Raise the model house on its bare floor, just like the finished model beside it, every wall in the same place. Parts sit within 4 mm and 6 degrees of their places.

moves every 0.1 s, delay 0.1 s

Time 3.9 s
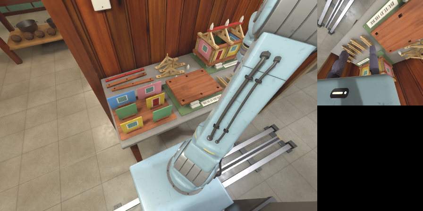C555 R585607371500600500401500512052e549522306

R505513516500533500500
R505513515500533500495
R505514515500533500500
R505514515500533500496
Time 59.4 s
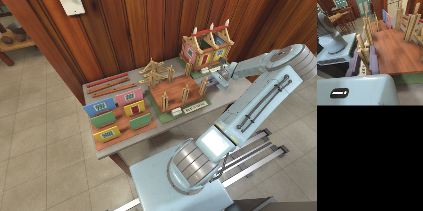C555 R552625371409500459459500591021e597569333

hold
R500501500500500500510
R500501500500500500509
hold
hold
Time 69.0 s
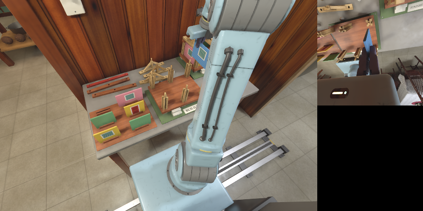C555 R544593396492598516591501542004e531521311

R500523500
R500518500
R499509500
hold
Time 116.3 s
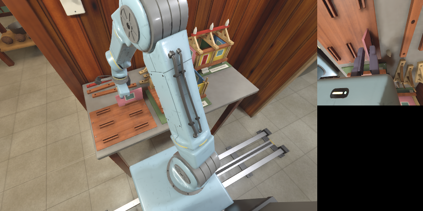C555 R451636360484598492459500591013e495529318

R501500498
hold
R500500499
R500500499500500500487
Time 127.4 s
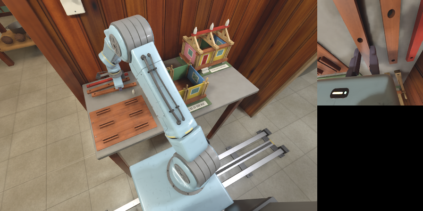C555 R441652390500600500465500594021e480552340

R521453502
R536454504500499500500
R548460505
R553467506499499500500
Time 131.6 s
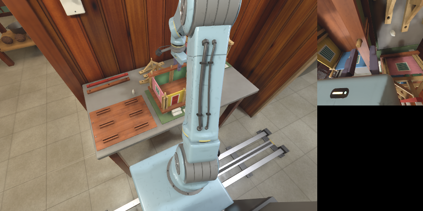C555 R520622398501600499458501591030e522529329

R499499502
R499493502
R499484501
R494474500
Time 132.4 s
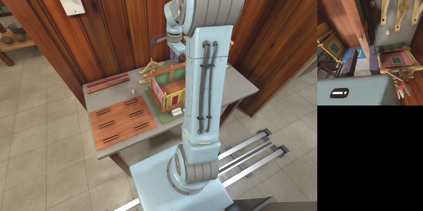C555 R513609399501600499459501591030e520527324

R438505501
R438506500
R440507498
R441509496500499501500
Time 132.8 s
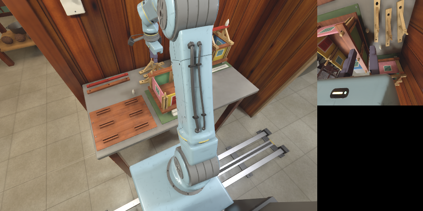C555 R487609399501600499458501591033e510530327

R440511494e476512508
R441513492501499500500e475513508
R441514490501499500500
R446519492
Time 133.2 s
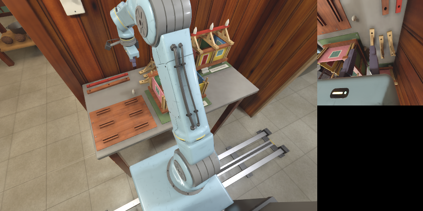C555 R461614397501600499457501590033e498535331

R452529497500499500500
R461537503
R469540508
R477540511
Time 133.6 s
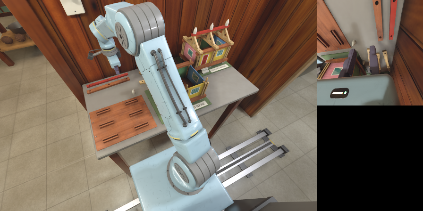C555 R440626395501600499456501590033e486544335

R481541513
R485536513
R489529511
R494518507
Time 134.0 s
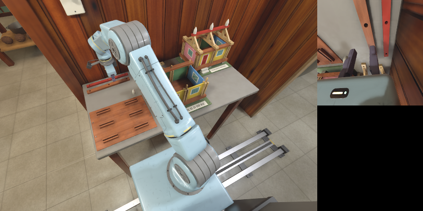C555 R431643400501600499456501590033e477557343

R497508503
hold
hold
hold
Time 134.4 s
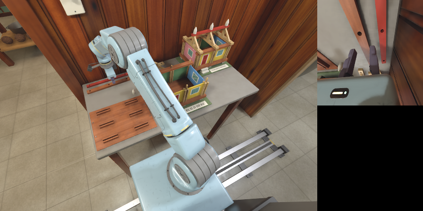C555 R429648402501600499456501590033e475561345

R501507500
R502514499500500501497
R502518499
R501515499500500500495
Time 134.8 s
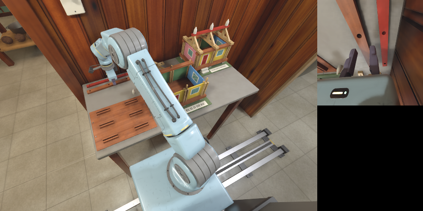C555 R430652402500600499456500590030e475562346

R501510498
R501504496
hold
hold
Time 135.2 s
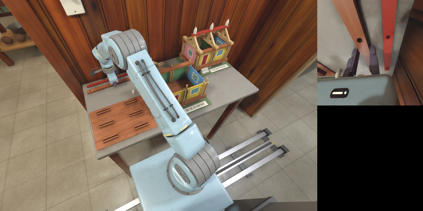C555 R430655401500600499456501590026e474563346

hold
R501500500500500500474
hold
hold
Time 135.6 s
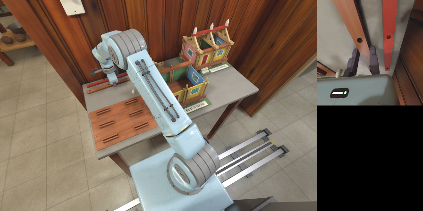C555 R430655401500600499456501590022e475563346

hold
hold
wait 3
R500489500
R500476499
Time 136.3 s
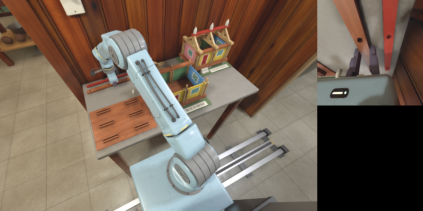C555 R430655401500600499456501590021e475563346

R502462492
R505455485
R510450479e518464478
R515450478500500500500
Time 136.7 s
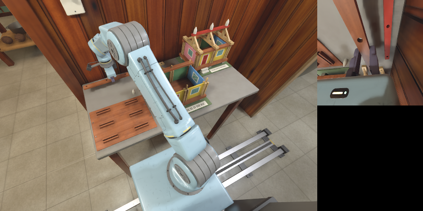C555 R431641398500600500456500590021e478554341

R524453478
R532459480
R545469486
R555479490
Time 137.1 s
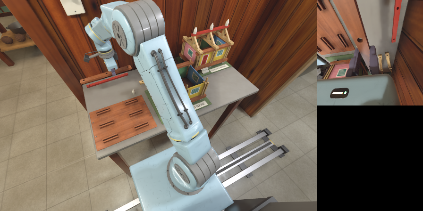C555 R441621388500600500456500590021e488538329

R560486492
R561489492
R562490491
R560491490
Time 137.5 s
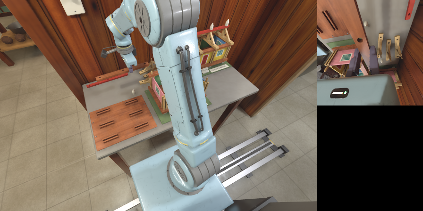C555 R466613384500600500456500590021e503528320

R561492489500501500500
R561494488
R559495487
R558496487
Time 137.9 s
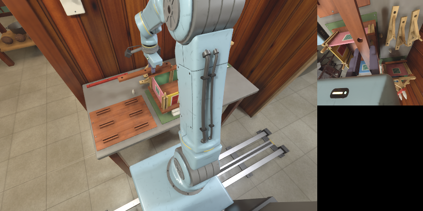C555 R492610379499600500456500590021e515521310

R559496486499501499500
R559497485
R559498484500501500500
R556501484
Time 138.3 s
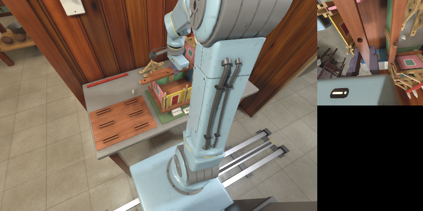C555 R518608373500600499457500590021e523518302

R544506483500501500500
R528510484
R511512489
R500511495
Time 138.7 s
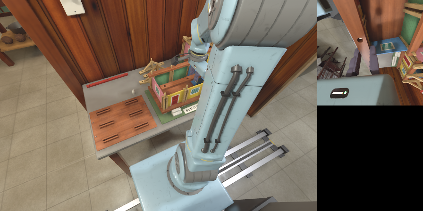C555 R536611366499600500458500591021e527517297

R496507499
hold
hold
hold
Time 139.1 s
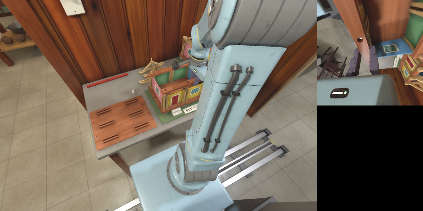C555 R536614364500600500458500591021e527517297

R499500499499500499500
hold
R499502500
R500503500
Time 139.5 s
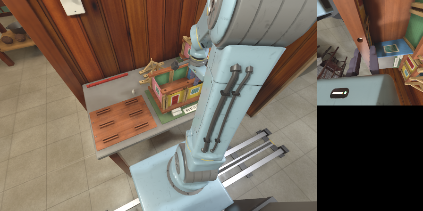C555 R536614364501600499458501591021e527517298

R500503500
R500503500
R500504500
R500504500
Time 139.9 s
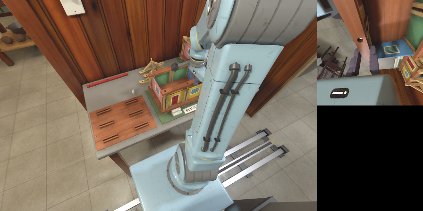C555 R536615364500600499458501591021e527517298

R500502500
hold
hold
R500506500
R500512500
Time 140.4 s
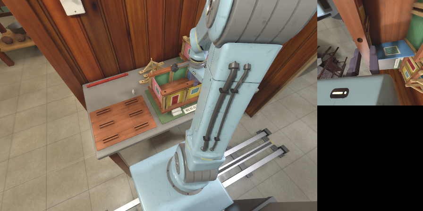C555 R536616364500600499458501591021e527517299

R500513500
R500510499
R500506500
hold
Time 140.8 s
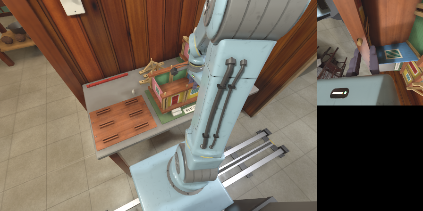C555 R536621364500600499458501591021e527518302

R500500500
hold
R500500500500500500510
R500500500500500500509
hold
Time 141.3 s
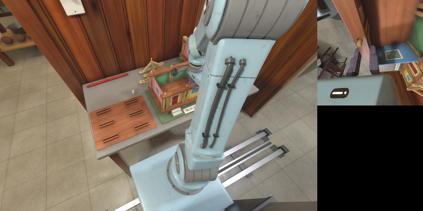C555 R536622364500600499458501591023e527518303

hold
hold
R499500501
R499497503
R499488502
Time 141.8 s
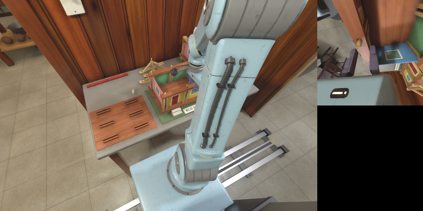C555 R536622364500600499458501591030e527518303

R498479503
R488476516501499500500
R476479533501498501500
R468486545502497501500
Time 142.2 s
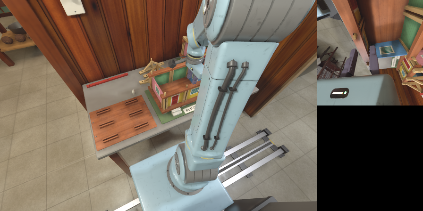C555 R532613370500600500457500590030e526518301

R465494548503496501500
R463499550503496502500
R461501552503497502500
R463503551503497502500e489519540
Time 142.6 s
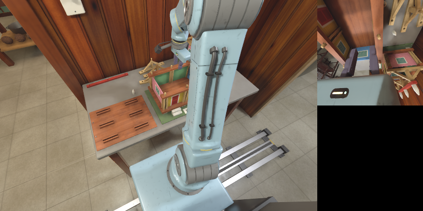C555 R517610391498600503452496588030e522522314

R462505552503496502500
R463507552503496502500
R463509551503496502500
R467516547503497502500
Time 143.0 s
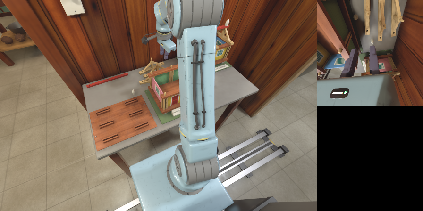C555 R501612413495600506448492585030e516531332

R471524543503498501500
R477531536
R482535530502499500500
R489533522
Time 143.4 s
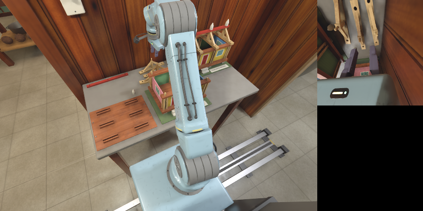C555 R489623430494599509446489583030e509545348

R494525513
R498513506
R499504502
R500500500
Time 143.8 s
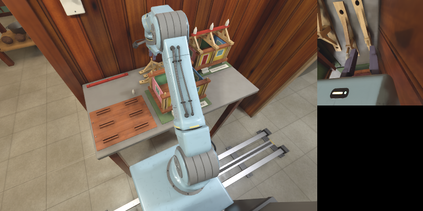C555 R486632435494599510445488583030e506554355

hold
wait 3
R501499501
hold
R500500500
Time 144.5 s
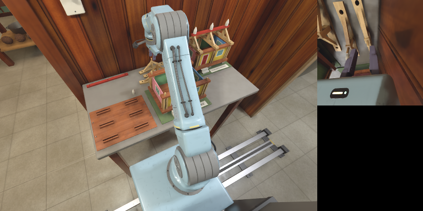C555 R487632435494599510445488583030e507554355

hold
hold
R499507500500499501500
R498516501499499501495
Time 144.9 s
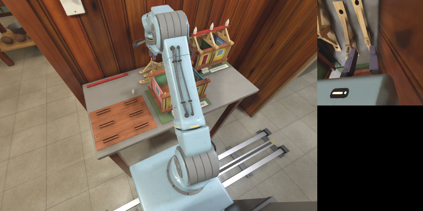C555 R487632435494599510445488583030e507554355

R498524503
R498526504
R498523503
R499516501500500500495
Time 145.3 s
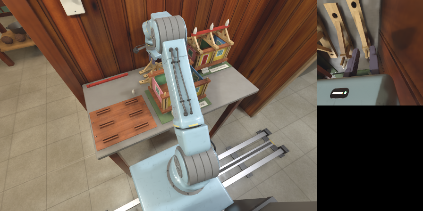C555 R486642436493599509445489583025e506558358

R501509498
R503503496
R502500497
hold
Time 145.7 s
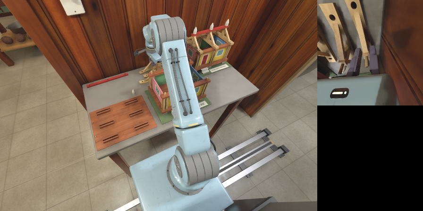C555 R486645435493599509445489583020e506560359

hold
R500500500500500500480
hold
hold
hold
